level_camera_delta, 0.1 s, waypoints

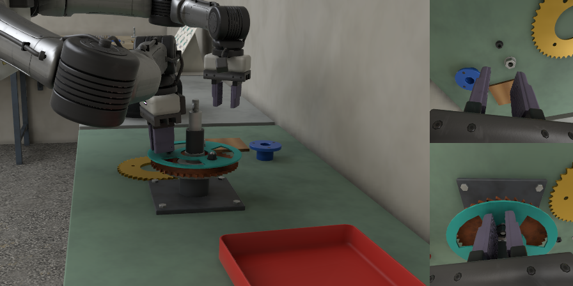R -94 305 1083, 7 100 3, -39 0 92, 14. L 33 257 1288, 0 100 0, -95 0 32, 30. Base. Camera 418, 1 27 96, 100 -3 0

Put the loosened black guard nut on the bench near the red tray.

R503498497500455500493 L500500501 B500500500
